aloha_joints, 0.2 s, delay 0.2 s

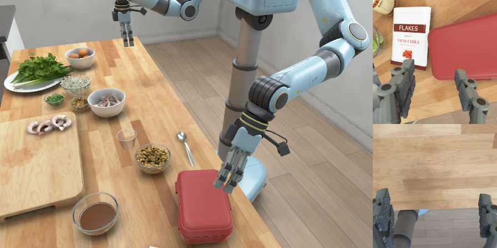R joints 29 0 85 0 -114 0, 515 -241 200, 0 0 -100, 0 -100 0, 104. L joints 5 57 73 54 -55 -45, 474 668 185, 48 16 -86, -42 -82 -39, 55. Torso joints 707. Camera 732 1057 703, -30 -74 -61, -93 36 2
[0.081, 0.992, 1.275, 0.942, -0.962, -0.777, 0.53, 0.510, 0.000, 1.489, 0.000, -1.998, 0.000, 1.00, 0.707]

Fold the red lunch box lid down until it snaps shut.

done
